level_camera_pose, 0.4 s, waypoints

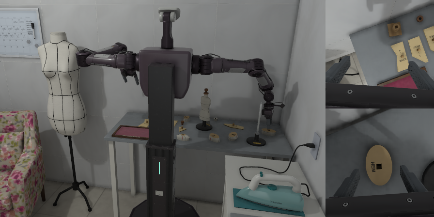R 748 745 1736, 12 99 -6, -46 0 -89, 76. L -232 501 1975, 22 92 31, 80 1 -60, 110. Base. Camera 816, 0 34 94, 100 0 0
R687686684512599494454500411076 L442625744522592531580501440110 B500500500

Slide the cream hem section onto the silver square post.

R687689684512599494454500411076
